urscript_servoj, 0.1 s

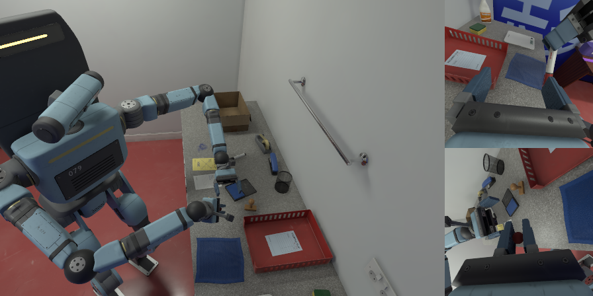R joints 73 0 -78 71 -95 48 41, 637 226 225, 10 76 -64, 42 -62 -66, 16. L joints 87 74 -112 112 -103 -7 4, 597 348 195, 72 -63 -28, -65 -76 4, 94. Torso joints 414. Camera 1023 -359 1179, -42 62 -66, 81 59 4
servoj([1.2808, 0.0078, -1.3587, 1.2464, -1.6554, 0.8306, 0.7126]) # right
rq_move(212) # right
servoj([1.5113, 1.2901, -1.9599, 1.9633, -1.8020, -0.1192, 0.0759]) # left
rq_move(0) # left
set_torso([0.414])

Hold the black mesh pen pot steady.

servoj([1.2810, 0.0081, -1.3587, 1.2474, -1.6554, 0.8308, 0.7136]) # right
rq_move(255) # right
servoj([1.3820, 1.2814, -1.8275, 1.9199, -1.6572, -0.2062, -0.0698]) # left
